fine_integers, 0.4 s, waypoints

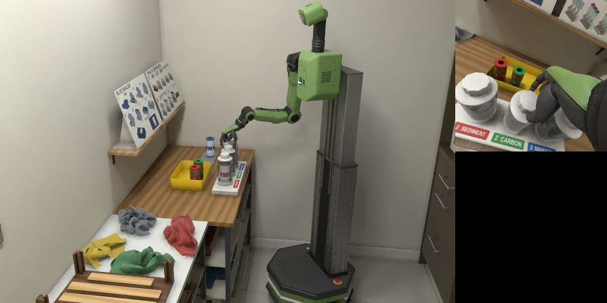R 446 -253 205, 11 17 -98, 83 -56 0, 28, tips 4 17 123, 20 76 125, 6 45 63, -11 44 55. Base. Camera 1220 2078 1141, -29 -88 -37, -95 32 -1
44565,-25324,20472,-26738,-14247,-2727,2819,407,1719,12317,1973,7601,12495,609,4475,6282,-1072,4353,5533,0,0,0

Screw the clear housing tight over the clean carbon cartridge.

44760,-25401,20443,-25455,-18422,-4,5701,1365,-693,12345,1683,9967,12601,609,4275,6982,-972,4053,6133,0,0,1
